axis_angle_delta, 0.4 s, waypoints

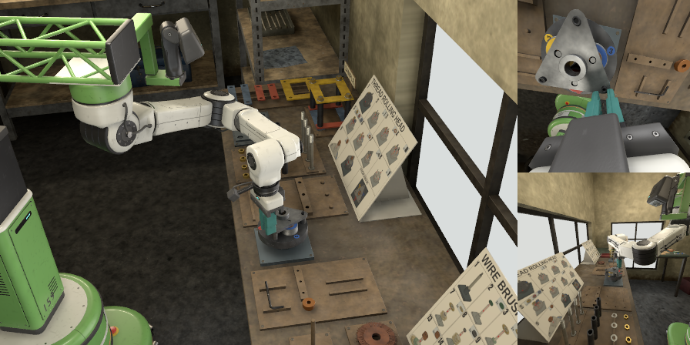R 704 27 921, 1 -1 -100, 62 -79 2, 14. Base. Camera 944 -1155 1962, -17 80 -58, 98 18 -5

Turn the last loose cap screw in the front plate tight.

position: 2.1 0.3 0.0; rotation: 0.87 0.48 -0.15 1.1; gripper: 1.3
base: 0.0 0.0 0.1
